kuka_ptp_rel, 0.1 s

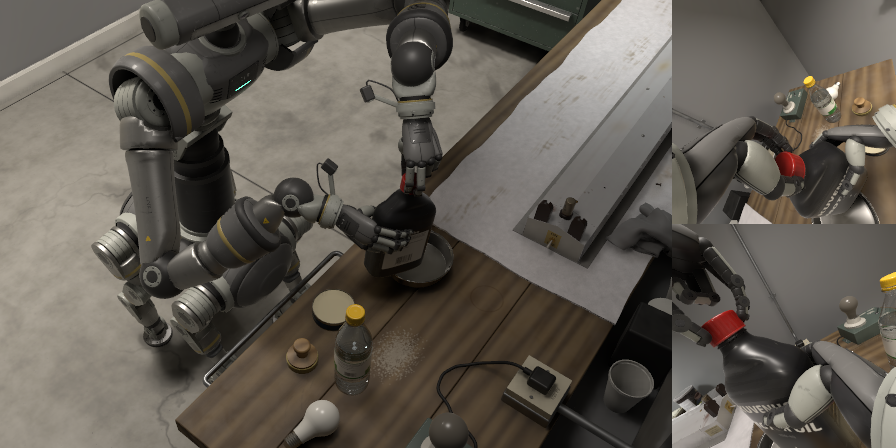R joints 55 33 -30 124 20 -58 107, 678 -66 182, 45 83 -33, 88 -47 1, 51, tips 10 6 105, 17 70 105, 3 70 105, -11 70 102, -22 70 92. L joints 135 20 -92 83 96 -63 24, 683 -57 284, 0 0 -100, -73 69 0, 32, tips 14 -15 105, 20 -57 105, 5 -61 105, -8 -34 48, -18 -34 44. Torso joints 177. Camera 1106 -824 1106, -41 54 -73, 79 61 1

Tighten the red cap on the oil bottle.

R: GRIP(36.6)
L: PTP_REL {A1 -0.02, A2 -0.03, A3 0.01, A4 -0.05, A5 0.01, A6 0.00, A7 -0.03}
L: GRIP(31.0)
L: SET_thumb({thumb_x 0.5, thumb_y 1.6, thumb_z 0.2})
